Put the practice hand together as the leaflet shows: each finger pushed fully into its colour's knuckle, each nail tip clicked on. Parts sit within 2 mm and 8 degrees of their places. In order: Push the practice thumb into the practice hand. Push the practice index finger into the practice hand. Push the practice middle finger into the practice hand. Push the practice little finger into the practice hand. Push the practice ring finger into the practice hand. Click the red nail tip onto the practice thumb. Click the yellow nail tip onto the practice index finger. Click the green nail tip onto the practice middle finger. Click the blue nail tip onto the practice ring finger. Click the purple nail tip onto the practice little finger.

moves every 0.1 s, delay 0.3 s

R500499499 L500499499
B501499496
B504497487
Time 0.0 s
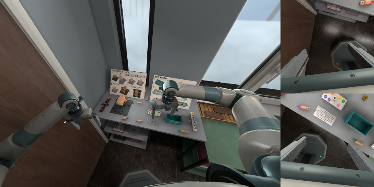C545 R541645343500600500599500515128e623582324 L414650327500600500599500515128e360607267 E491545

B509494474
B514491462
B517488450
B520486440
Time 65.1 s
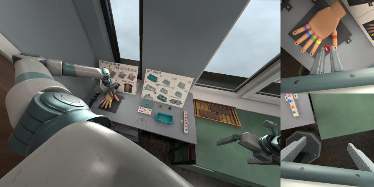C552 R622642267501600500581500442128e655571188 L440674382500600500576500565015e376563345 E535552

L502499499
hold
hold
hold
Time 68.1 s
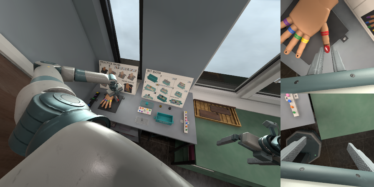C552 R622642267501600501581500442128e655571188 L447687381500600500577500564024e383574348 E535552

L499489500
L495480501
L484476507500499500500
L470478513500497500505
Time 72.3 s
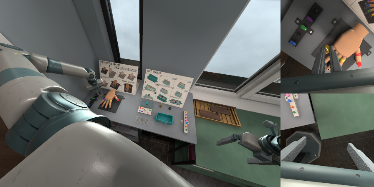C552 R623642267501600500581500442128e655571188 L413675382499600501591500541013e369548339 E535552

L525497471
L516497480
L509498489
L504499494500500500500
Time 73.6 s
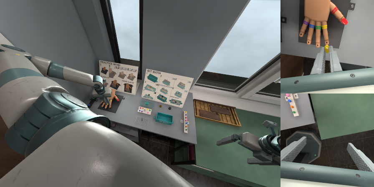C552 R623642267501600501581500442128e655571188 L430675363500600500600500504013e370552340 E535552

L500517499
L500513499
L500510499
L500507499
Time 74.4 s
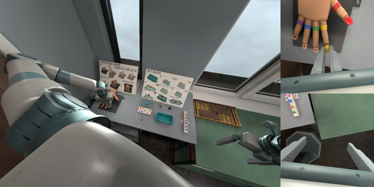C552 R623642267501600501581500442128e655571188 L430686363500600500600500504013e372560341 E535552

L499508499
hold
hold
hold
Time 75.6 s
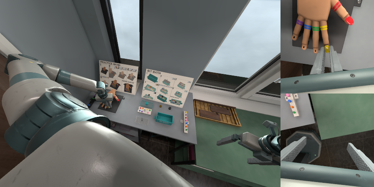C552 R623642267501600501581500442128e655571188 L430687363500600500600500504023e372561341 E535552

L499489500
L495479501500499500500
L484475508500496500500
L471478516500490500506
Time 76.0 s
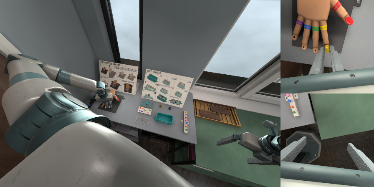C552 R623642267501600501581500442128e655571188 L430686363500600500600500504018e372560341 E535552

L456486525500476500500
L446493531500461500500
L440498535500450500500
L439499536501445500500e495490495
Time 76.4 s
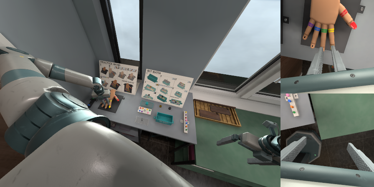C552 R622642267501600501581500442128e655571188 L421679368500600500599500517024e370550339 E535552

L438499535501443500500e497495496
L440500534501445501500e498501498
L444508531500455501500
L453519527500467501500
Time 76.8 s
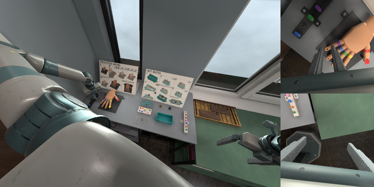C552 R623642267501600501581500442128e655571188 L403678379500600500574500567024e369545337 E535552

L470530517501482500500
L486535507
L497532500
L500523498500500501500
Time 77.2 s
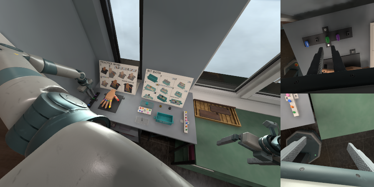C552 R623642267501600501581500442128e655571188 L383684392501600499528500596024e370551339 E535552

L500512498
hold
hold
hold
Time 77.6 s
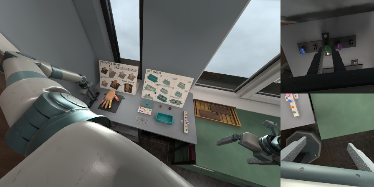C552 R623642267501600501581500442128e655571188 L382694392500600499526500596024e372559340 E535552

L501499499501500500476
hold
L500499499
hold
L500498499
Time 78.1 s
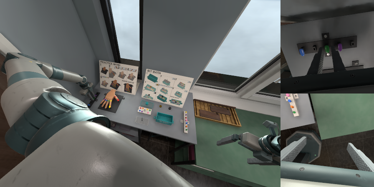C552 R623642267501600500581500442128e655571188 L382694392500600500526500596013e372559340 E535552

L500490499
L501480498500501500500
L502468497500504500500
L506461494500510500500
L517462485499524500500
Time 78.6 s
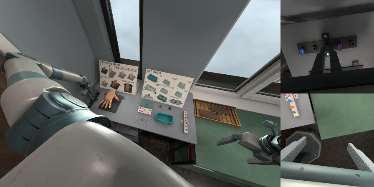C552 R623642267501600500581500442128e655571188 L382693392500600500526500596013e371557340 E535552

L529470476499539500500
L538480469499549499500
L542488466500553499500
L543492465500553499500
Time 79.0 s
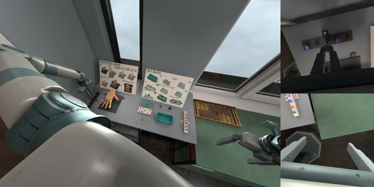C552 R623642267501600500581500442128e655571188 L384682390500600500538500592013e369548338 E535552

L543494465500553500500
L543493465499552500500
L543494466499549500500
L539494469500538500500
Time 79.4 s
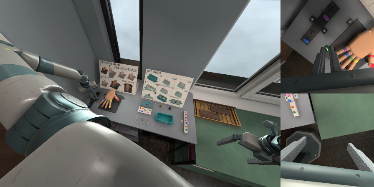C552 R623642267501600500581500442128e655571188 L398676379500600501586500552013e368542336 E535552

L533495473500525500500
L524496479500513499500
L517497485
L509498491
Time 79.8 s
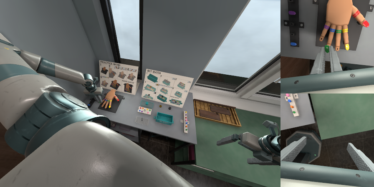C552 R623642267501600500581500442128e655571188 L414674366500600501600500490013e368542336 E535552

L505499495
hold
hold
hold
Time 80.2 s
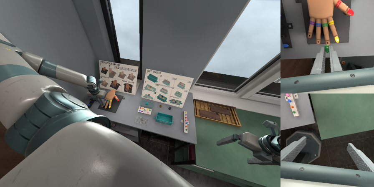C552 R623642267501600501581500442128e655571188 L420673361500600500598500483013e368543337 E535552

L500507499500499500500
L500516499
L500522498
L500522499500499501500
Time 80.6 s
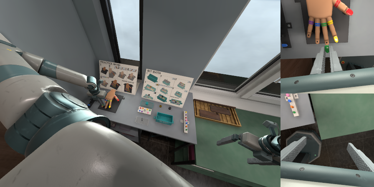C552 R623642267501600501581500442128e655571188 L420673361500600500599500483013e368543337 E535552

L500520499
L500517499
L500513498
L500509499
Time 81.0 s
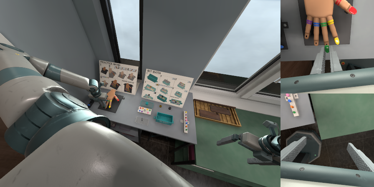C552 R623642267501600501581500442128e655571188 L421681361500600500599500484013e369549338 E535552

L500507499
L500506499
L500506499
L499507499
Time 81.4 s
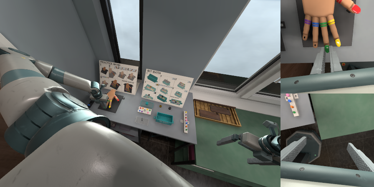C552 R623642267501600501581500442128e655571188 L421686361500600500599500485013e370553339 E535552

L499508499
L499507499
hold
L499506499
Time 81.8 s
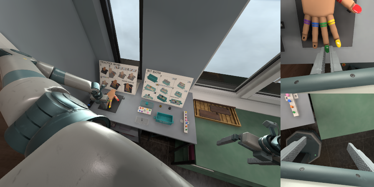C552 R623642267501600501581500442128e655571189 L420687361500600500599500485013e370555340 E535552

hold
hold
L499502499
L499498499
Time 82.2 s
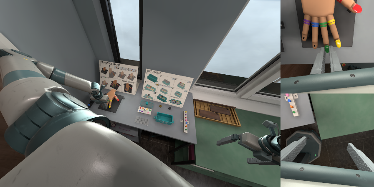C552 R623642267501600501581500442128e655572189 L420687362500600500599501485013e370555340 E535552

hold
L499498499500500500510
L500498499500500500504
L500496499
L499488499
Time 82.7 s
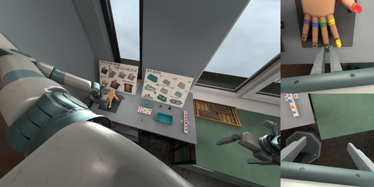C552 R623642267501600500581500442128e655571188 L420687361500600500599500484014e370555339 E535552

L495479501501499500500
L481475504501493500500
L467478507500484499506
L455487510500468499500e493471490
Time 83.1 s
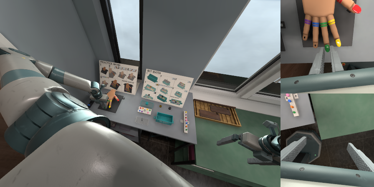C552 R623642267501600501581500442128e655571188 L420684361499600500599500485017e370552339 E535552

L451494511500454500500e493480489
L451498512500445500500e495486492
L450499512500442500500e496488493
L450499512500442500500
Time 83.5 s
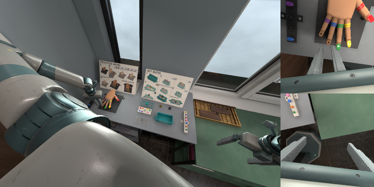C552 R623642267501600501581500442128e655571188 L406678365500600500598500518023e367541335 E535552

L451501511500443500500
L453507511500449501500
L456516510500458501500
L470528507501474500500
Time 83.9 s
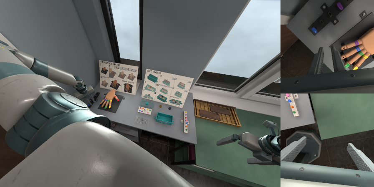C552 R623642267501600500581500442128e655571188 L391679369500600500568500573023e366538334 E535552

L484535503
L495533500
L499525499500500501500
L500513499
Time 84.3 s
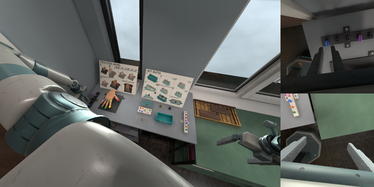C552 R623642267501600501581500442128e655571188 L377685373501600500528500596023e367541334 E535552

hold
hold
L500499498
hold
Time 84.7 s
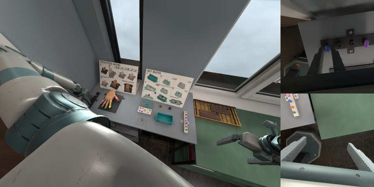C552 R623642267501600501581500442128e655571188 L377694373500600500526500596023e368550337 E535552

L500499499500500500477
hold
hold
hold
L500497499
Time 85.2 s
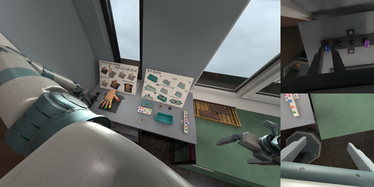C552 R623642267501600501581500442128e655571188 L376694373500600500527500596012e368550337 E535552

L500490498
L500480498501502500500
L502468498501508500500
L506462498500516500500
L514464496500530500500
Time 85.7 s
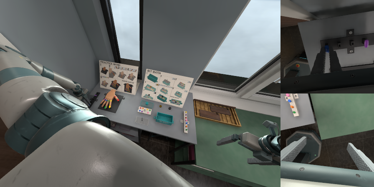C552 R623642267501600500581500442128e655571188 L377693372500600500527500596012e368547336 E535552

L523471495499543500500
L530481493499552500500
L534488492500554499500
L535492491500555499500
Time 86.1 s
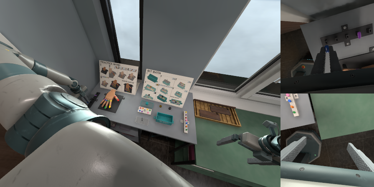C552 R623642267501600501581500442128e655571189 L379681372500600500550500587012e366537333 E535552

L536493491500555500500
L536494491500555500500
L536494491500553500500
L536494491500545499500
